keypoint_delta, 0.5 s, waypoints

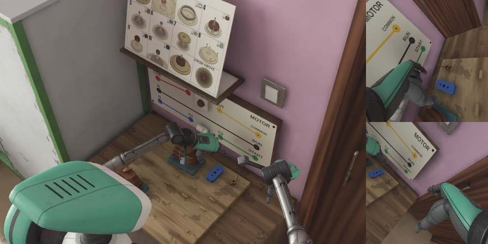R 250 1112 789, 0 100 0, 48 0 88, 96, tips 15 -12 123, 21 106 124, 4 106 125, -13 107 122, -28 104 102. L 69 1270 1030, 15 97 17, -98 17 -8, 47, tips 15 -5 124, 15 -90 125, 6 -44 75, -10 -41 66, -21 -40 59. Base. Camera 1385, -2 72 69, 100 3 0

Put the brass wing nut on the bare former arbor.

R500500500 L540526462534487539490499498t500486500i500517500m500500501r500500500l500500500 B500500500
